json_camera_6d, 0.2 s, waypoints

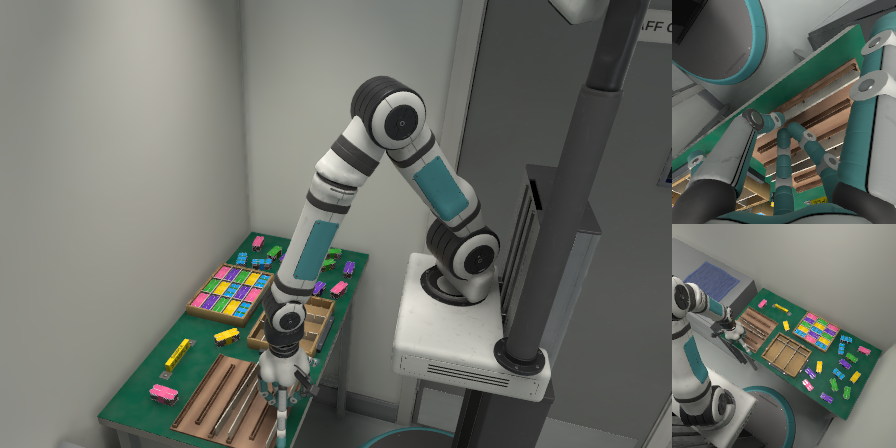R -111 374 1083, -5 86 51, -96 -18 21, 8, tips 0 -12 146, 112 -37 130, 7 10 147, -7 10 147, -111 -36 131. Base. Camera 917, 4 -86 -51
{"arm": {"position": [-0.111, 0.374, 1.083], "rotation": [-0.274, 0.481, -0.833, -0.960, -0.184, 0.210], "gripper": 0.008, "thumb": [0.000, -0.012, 0.146], "index": [0.112, -0.037, 0.130], "middle": [0.007, 0.010, 0.147], "ring": [-0.007, 0.010, 0.147], "little": [-0.111, -0.036, 0.131]}, "base": [0.000, 0.000, 0.000]}

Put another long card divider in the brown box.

{"arm": {"position": [-0.111, 0.382, 1.088], "rotation": [-0.274, 0.479, -0.834, -0.961, -0.176, 0.215], "gripper": 0.008, "thumb": [0.000, -0.011, 0.146], "index": [0.113, -0.037, 0.129], "middle": [0.007, 0.009, 0.147], "ring": [-0.007, 0.009, 0.147], "little": [-0.114, -0.037, 0.128]}, "base": [0.000, 0.000, 0.000]}
